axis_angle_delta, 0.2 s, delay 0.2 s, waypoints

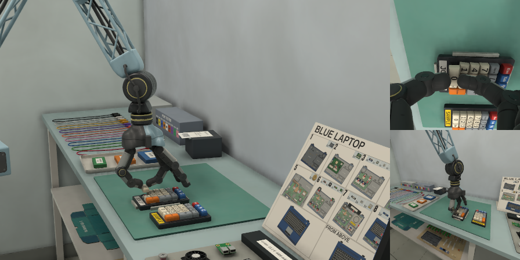R 484 -305 52, -1 -6 -100, 97 -24 0, 8, tips 0 -18 158, 30 110 168, 0 13 160, -30 111 168. Camera -206 -1581 561, 54 81 -24, 83 -56 -1

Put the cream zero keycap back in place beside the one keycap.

position: -0.1 -0.2 -0.2; rotation: 0.98 -0.07 0.19 3.8; gripper: 0.0; thumb: 0.0 0.2 -0.2; index: 0.0 0.1 0.0; middle: 0.0 -0.3 -0.2; ring: 0.0 0.0 0.0
